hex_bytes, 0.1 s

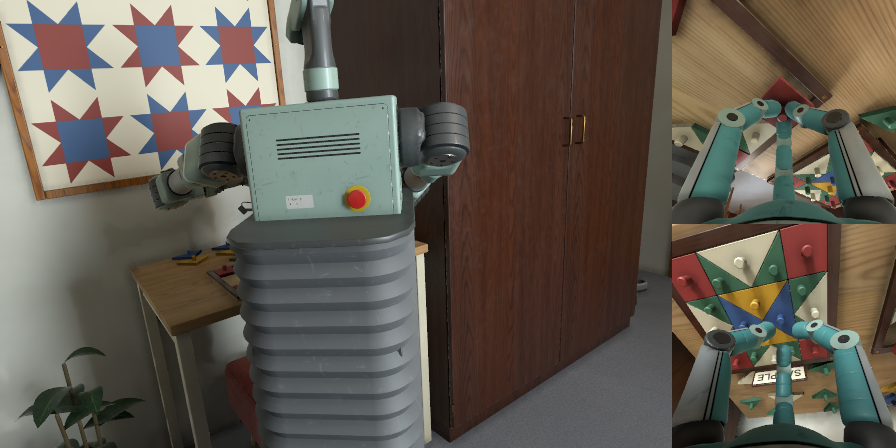R -6 363 1385, 0 100 0, -99 0 15, 22, tips 0 -19 146, 16 9 146, -16 9 146. L -232 405 1346, 0 100 -1, -25 1 97, 7, tips 0 10 146, 11 -6 146, -11 -6 146. Base. Camera 462, -2 26 97, 100 9 0

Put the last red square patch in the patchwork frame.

800800800800800800D85800800800800800800800800800801805832800800800FFF800800800800800800800800800800800800
